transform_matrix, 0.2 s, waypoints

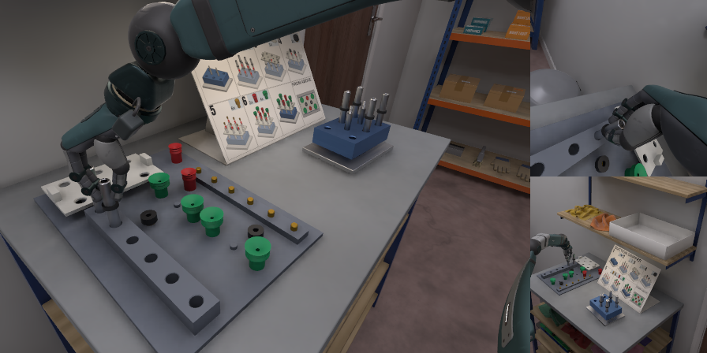R 633 403 97, 0 0 -100, 83 56 0, 9, tips 15 34 124, 24 58 125, 7 56 125. Base. Camera 224 507 365, 57 -62 -54, -71 -70 5
matrix: -0.559 0.829 0.000 0.633 0.829 0.559 -0.002 0.403 -0.002 -0.001 -1.000 0.097; gripper: 0.009; thumb: 0.015 0.034 0.124; index: 0.024 0.058 0.125; middle: 0.007 0.056 0.125
base: 0.000 0.000 0.000

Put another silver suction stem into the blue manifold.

matrix: -0.559 0.829 0.001 0.633 0.829 0.559 -0.002 0.403 -0.002 -0.001 -1.000 0.106; gripper: 0.000; thumb: 0.016 0.041 0.122; index: 0.023 0.054 0.124; middle: 0.006 0.053 0.123
